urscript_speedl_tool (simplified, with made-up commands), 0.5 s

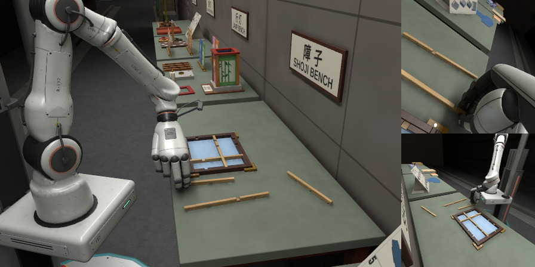R -88 612 971, 2 100 2, 13 2 -99, 8, tips 21 50 177, 34 80 178, 9 79 178, -13 59 81, -31 59 73. Camera 634, -2 42 91, 100 4 0

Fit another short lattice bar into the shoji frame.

speedl(in_tool([0.051, 0.001, -0.012, -0.01, -0.01, 0.02]), a=5)
rq_move(214)
set_thumb([0.000, -0.012, 0.000])
set_index([0.000, 0.016, 0.000])
set_middle([0.000, 0.017, 0.000])
set_ring([0.000, -0.005, 0.014])
set_little([0.002, -0.004, 0.010])
